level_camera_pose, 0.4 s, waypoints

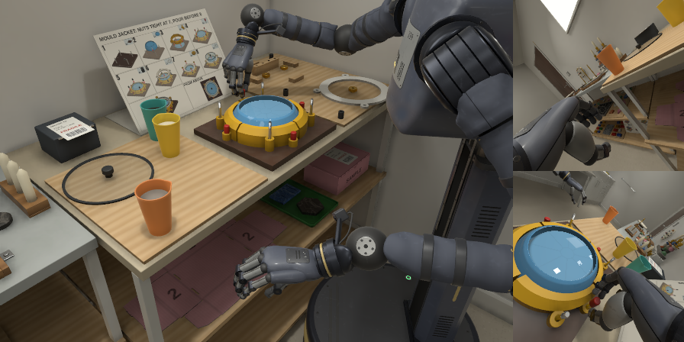R -46 509 1190, 0 100 1, -44 1 -90, 24, tips 15 27 124, 24 66 126, 6 66 126, -10 41 63, -22 40 55. L -3 615 519, -50 87 1, 87 50 -2, 44, tips 15 -18 124, 21 -76 125, 4 -77 125, -12 -77 121, -27 -78 109. Base. Camera 1396, 0 56 83, 100 1 0
R489627547500600501456501410024t500500500i500500500m500500500r500500500l500500500 L499654380450587501587550498044t500500500i500500500m500500500r500500500l500500500 B500500500

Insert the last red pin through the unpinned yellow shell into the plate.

R488627548m501500500r500500502l500500503 L499654380450587501586550498044
